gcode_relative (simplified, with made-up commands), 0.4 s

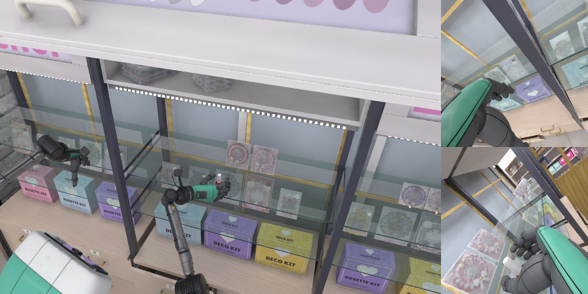R 654 -293 60, 90 -40 -15, -40 -91 1, 43, tips 15 19 124, 21 76 125, 4 77 125, -12 77 122, -28 79 109. L 579 221 115, 0 0 -100, -100 0 0, 96, tips 15 12 123, 21 -106 124, 4 -106 125, -13 -107 122, -28 -104 102. Camera -388 -349 965, 81 4 -59, 6 -100 1

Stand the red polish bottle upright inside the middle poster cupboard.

T1 G91 G1 X-3.9 Y3.5 Z2.0 A0.0 B0.0 C0.0 S44.9
T1 M100 (thumb) -0.1 -1.0 -0.1
